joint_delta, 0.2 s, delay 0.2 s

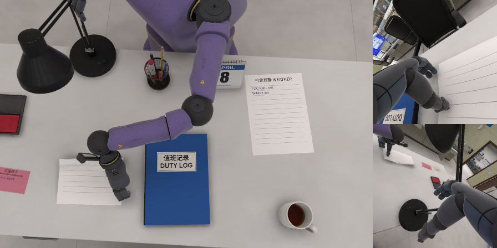R joints 153 11 -81 113 -80 97 -77, 413 16 260, 0 0 -100, 100 0 0, 83, tips 17 -11 104, 26 92 107, 7 92 107. L joints 108 44 -91 72 54 -97 96, 700 426 21, -5 1 -100, -34 -94 1, 66, tips 17 1 105, 26 -81 106, 7 -81 106. Torso joints 121. Camera 619 648 1090, -19 -20 -96, -74 67 0

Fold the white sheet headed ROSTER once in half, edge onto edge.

L490496497499492505507500t500501500i500500500m500500500
